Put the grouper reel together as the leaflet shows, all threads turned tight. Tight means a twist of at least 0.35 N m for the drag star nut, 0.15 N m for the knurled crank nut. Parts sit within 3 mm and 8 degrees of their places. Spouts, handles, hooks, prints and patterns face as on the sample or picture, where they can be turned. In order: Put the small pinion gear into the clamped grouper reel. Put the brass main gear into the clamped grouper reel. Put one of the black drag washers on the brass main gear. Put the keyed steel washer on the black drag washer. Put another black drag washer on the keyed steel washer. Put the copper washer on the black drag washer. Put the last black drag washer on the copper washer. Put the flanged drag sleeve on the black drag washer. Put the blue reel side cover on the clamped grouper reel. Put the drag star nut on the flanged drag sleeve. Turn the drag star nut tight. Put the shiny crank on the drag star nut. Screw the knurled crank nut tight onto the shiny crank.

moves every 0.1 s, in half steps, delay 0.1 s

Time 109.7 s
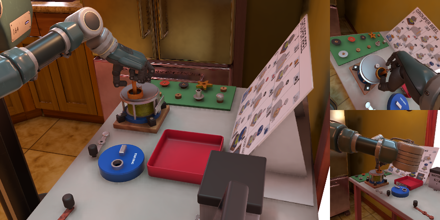C531 R474602462498600509598500520025t516519607i516574608m506544567r490541559l479540554e405564385

R497466573m500500505r500499505l500500503
R498502587498496500500m500500504l500500503
R496534587r500501504l500500502
R495554581500496500500m500500501r500500502l500500502
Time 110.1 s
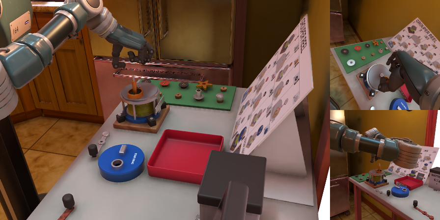C531 R474598477498600508597500523026t516518607i516576608m506544573r490540564l479539558e420568394

R494564576m500500501
R495570572500498500500
R495572569500496500500
R496576565
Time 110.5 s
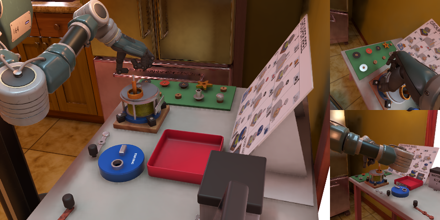C531 R473612492498600508597500524026t516518607i516576608m506544574r490540566l478539560e428578405

R498578559500496498500
R496568546
R497556534
R498542520500500500500
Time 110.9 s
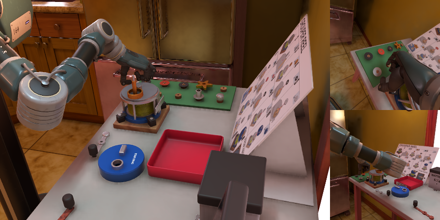C531 R473627503498600508596500527026t516518607i516576608m506544574r490540566l478539560e430587413

R498532508
R497520503
R498510502
R500502502
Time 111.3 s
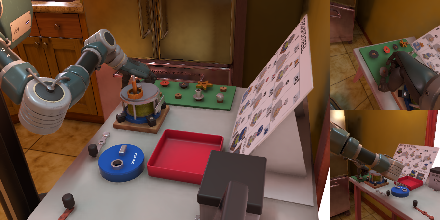C531 R473634505497600508596500527026t516518607i516576608m506544574r490540566l478539560e429589414

hold
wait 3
R498500502t501505500i501495500
R500502502
Ri501495500
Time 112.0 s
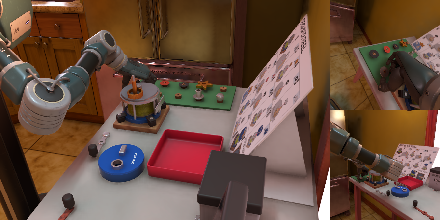C531 R473634505498600508596500527023t516521607i517573608m506544574r490540566l478539560e429589413

Ri500495500
Ri500495500
Rt500501500i500495500
R498500502t500499499i500499499
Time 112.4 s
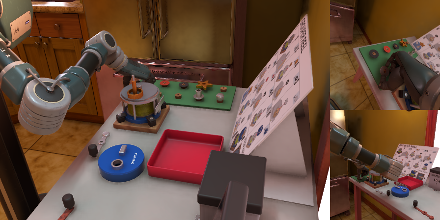C531 R473634505498600508596500527017t517523607i517568608m506544574r490540566l478539560e429589414

Rt500502499i500498499m500500499l501500499
Rt500504498i500496498m500500497r500500497l501500497
hold
Rt500504498i501495498m500500497r500500497
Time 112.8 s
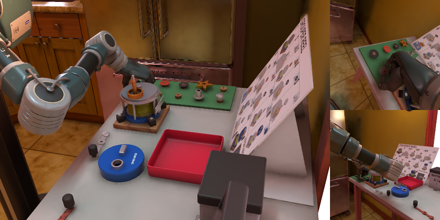C531 R473634505498600508596500527017t517523607i517568608m506544572r490540564l479539558e429589413

Ri501494498m500500497r500500497l500500498
Rm500500497l500500498
Rm500500497r500500497l500501498
Rm500500497r500500497l501501498
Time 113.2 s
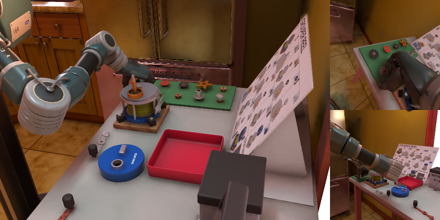C531 R473634504498600508596500527017t517524607i517568608m506544569r491540561l479539555e429589413

hold
Rm500500497r500501498l500501498
R500502502
hold
Rm500501499r499501499l500501499
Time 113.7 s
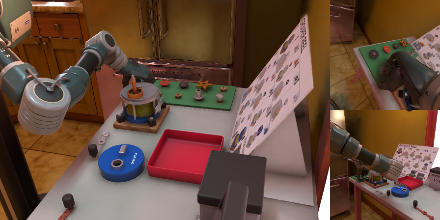C531 R473634504498600508596500527017t517524607i517568608m506544564r491541558l479541552e429589413

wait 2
R500496502r500502499
R500488502
R498474502500502500500
R497462497500506500500
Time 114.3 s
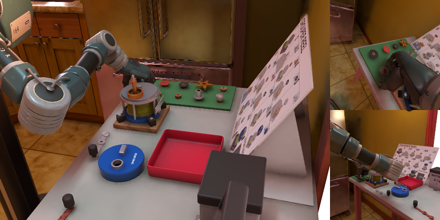C531 R473633504497600508596500527017t517524607i517568608m506545564r490543556l478542552e430588413

R498456491500516500500
R499454485500524500500
R501452478500532500500
R500450469500536500500
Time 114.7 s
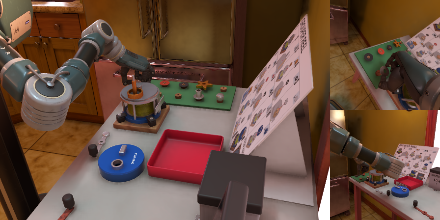C531 R473623502499600509599500514017t517524607i517568608m506545564r490543556l478542552e431586413

R498452463498538500500
R498452461498540500500
R499456459500540500500e512468492
R499458457500538500500e516446485
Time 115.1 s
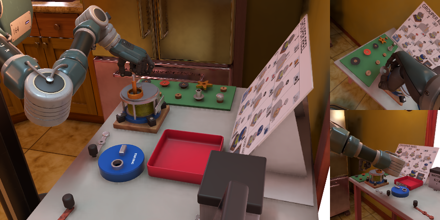C531 R473613493502600509599500485017t517524607i517568608m506545564r490543556l478542552e433582413

R499460455498538502500e518432481
R499460455498538502500e514434481
R500464453500540500500e508434481
R500466451500540500500e504434482
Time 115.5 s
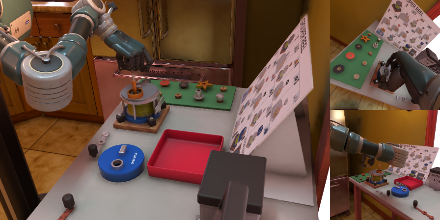C531 R474605483504600508591500458017t517524607i517568608m506545564r490543556l478542552e436568409

R498466451500538502500e500432482
R498468451500538502500e496440483
R500472451498536500500e492448482
R500476453498534500500e488452479
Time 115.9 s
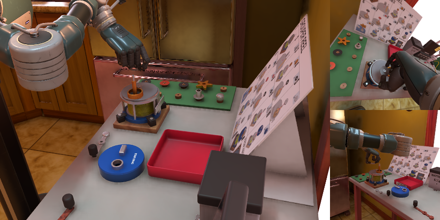C531 R474598472506600507575500434017t517524607i517568608m506545564r490543556l478542552e436555405

R499482457500530500500e486456481
R500488461500524500500e485464484
R500498471500514502500e485478484
R498508479498506502500e485486484
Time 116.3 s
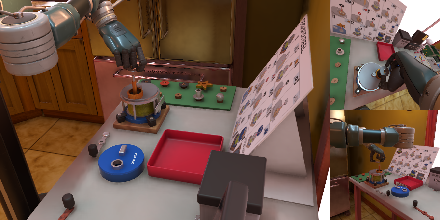C531 R474595463507600506561500420017t517524607i517568608m506545564r490543556l478542552e433547401

R498512491498502500500e491488492
R498508500e497486497
Re498496498
hold
